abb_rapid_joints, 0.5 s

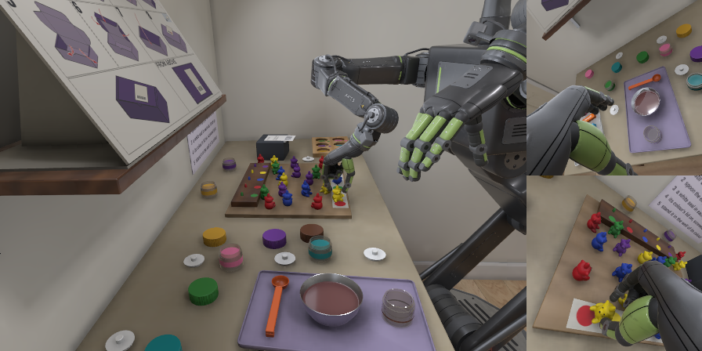R joints 94 11 -109 116 60 -100 140, 399 -30 51, 0 0 -100, 84 -54 0, 14, tips 15 26 124, 15 67 126, 6 44 74, -10 40 66, -21 39 60. L joints 37 86 -5 118 84 -88 28, 397 401 272, 0 0 -100, -100 0 0, 96, tips 15 12 123, 21 -106 124, 4 -106 125, -13 -107 122, -28 -104 102. Torso joints 348. Base. Camera 714 834 458, -12 -92 -37, -99 15 -6
T_ROB_R: MoveAbsJ [93.6,11.3,-109.1,116.3,60.5,-100.0,140.0], vmax, fine, tool0;
T_ROB_R: g_MoveTo 14.5;
T_ROB_R: Set_thumb [15.1,26.1,124.2];
T_ROB_R: Set_index [15.4,67.3,125.5];
T_ROB_R: Set_middle [6.2,44.0,74.1];
T_ROB_R: Set_ring [-10.1,40.4,66.3];
T_ROB_R: Set_little [-21.5,39.4,59.9];
T_ROB_L: MoveAbsJ [37.1,85.6,-4.6,118.2,84.1,-88.2,28.4], vmax, fine, tool0;
T_ROB_L: g_MoveTo 96.0;
T_ROB_L: Set_thumb [15.0,12.0,123.1];
T_ROB_L: Set_index [21.1,-105.6,124.2];
T_ROB_L: Set_middle [4.0,-106.2,125.3];
T_ROB_L: Set_ring [-12.5,-106.9,121.5];
T_ROB_L: Set_little [-28.1,-104.4,102.2];
Set_torso [348.4];
Set_base [0.0,0.0,0.0];

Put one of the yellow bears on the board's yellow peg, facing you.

T_ROB_R: MoveAbsJ [92.8,11.1,-109.7,115.8,59.5,-99.7,140.2], vmax, fine, tool0;
T_ROB_R: g_MoveTo 0.0;
T_ROB_R: Set_thumb [15.6,32.5,123.4];
T_ROB_R: Set_index [15.9,58.8,124.4];
T_ROB_R: Set_middle [6.1,44.0,73.2];
T_ROB_R: Set_ring [-10.1,40.5,65.3];
T_ROB_R: Set_little [-21.3,39.4,58.9];
Set_base [-0.1,-0.1,0.0];
